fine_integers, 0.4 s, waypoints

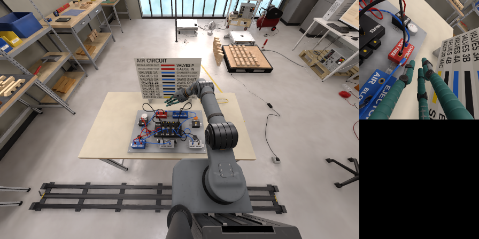R 699 275 103, 6 77 -64, 21 62 76, 24. Base. Head 0 57. Camera 10 169 911, 54 0 -84, 0 -100 0
69864,27512,10286,-3341,-27902,-13149,2408,0,0,0,-19,9984

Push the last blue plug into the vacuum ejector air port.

68460,27700,9666,-3346,-27907,-13143,2408,-1,-71,-1,-109,9997
